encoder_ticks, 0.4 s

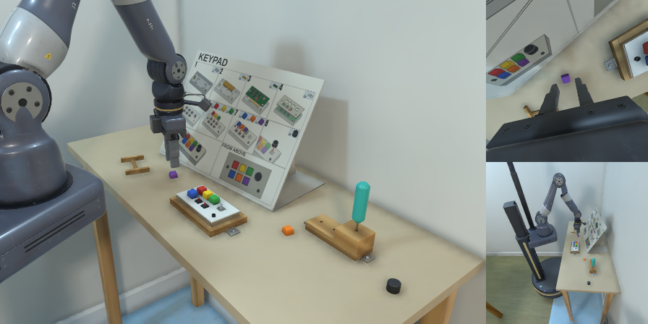R joints 13 41 110 0 29 27, 406 -80 850, -1 0 -100, -65 -76 1, 34. Torso joints 533. Camera -389 -670 1308, 81 40 -43, 45 -89 1
2197,2511,3305,2045,2378,2360,34,533

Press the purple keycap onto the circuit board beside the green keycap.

2195,2557,3299,2048,2336,2367,34,533
